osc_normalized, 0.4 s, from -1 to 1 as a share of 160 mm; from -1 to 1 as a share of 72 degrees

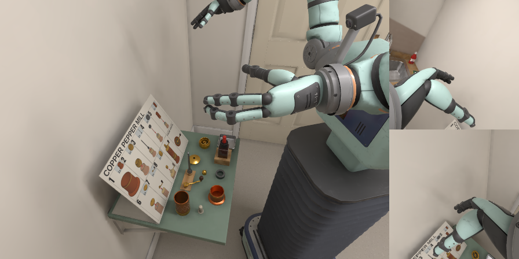R 449 -319 1417, 81 20 -55, 4 -95 -30, 81, tips 13 -10 103, 18 89 104, 3 90 105. L 494 132 1497, 64 -75 -16, -75 -65 4, 81, tips 13 10 103, 18 -89 104, 3 -89 105. Base. Camera 593 397 1686, -12 -70 -70, -98 20 -3

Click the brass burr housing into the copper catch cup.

[-0.064, -0.003, 0.019, 0.000, -0.006, 0.000, -1.00, 0.000, 0.000, 0.000, 0.000, 0.000, 0.000, 0.000, 0.000, 0.000, -0.064, -0.001, 0.020, 0.000, -0.006, 0.000, -1.00, 0.000, 0.000, 0.000, 0.000, 0.000, 0.000, 0.000, 0.000, 0.000, -0.017, 0.000, 0.000]
